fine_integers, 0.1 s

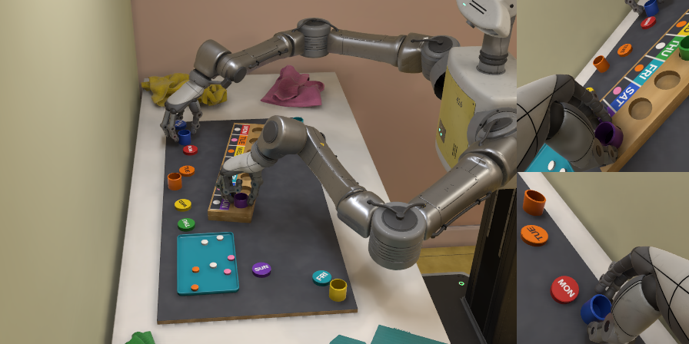R 814 -220 43, 0 0 -100, 91 42 0, 41, tips 14 22 134, 26 79 136, 7 79 135, -11 43 71. L 674 134 59, 0 0 -100, -90 44 0, 30, tips 15 -27 134, 26 -73 135, 7 -73 135, -11 -44 65. Base. Camera 748 1506 1015, -7 -84 -54, -100 8 0
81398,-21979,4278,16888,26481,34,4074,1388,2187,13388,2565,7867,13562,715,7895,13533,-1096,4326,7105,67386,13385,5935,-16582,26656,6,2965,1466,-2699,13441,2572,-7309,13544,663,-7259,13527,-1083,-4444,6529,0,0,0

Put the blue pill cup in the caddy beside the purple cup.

81401,-21989,4270,16889,26482,33,2457,1490,3101,13388,2569,7052,13563,716,7222,13531,-1098,4310,7026,67386,13365,5940,-16577,26657,4,3091,1470,-2615,13428,2591,-7384,13534,663,-7345,13515,-1080,-4446,6520,-8,-1,2
